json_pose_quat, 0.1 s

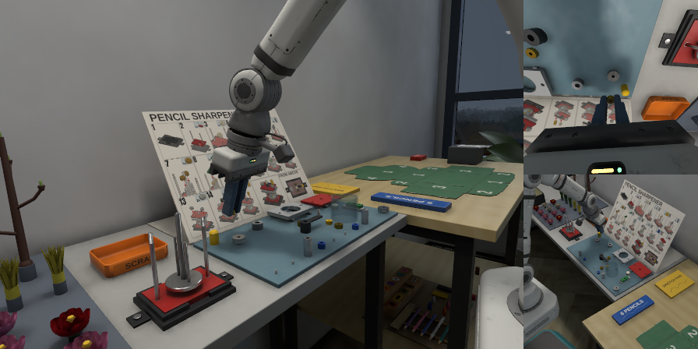R 567 29 75, 32 -1 -95, 1 100 0, 12. Camera 184 458 245, 57 -80 -19, -82 -58 -5
{"arm": {"position": [0.567, 0.029, 0.075], "rotation": [0.161, 0.005, 0.987, -0.002], "gripper": 0.012}}

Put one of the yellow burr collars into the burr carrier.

{"arm": {"position": [0.549, 0.068, 0.103], "rotation": [0.161, 0.027, 0.987, -0.005], "gripper": 0.000}}
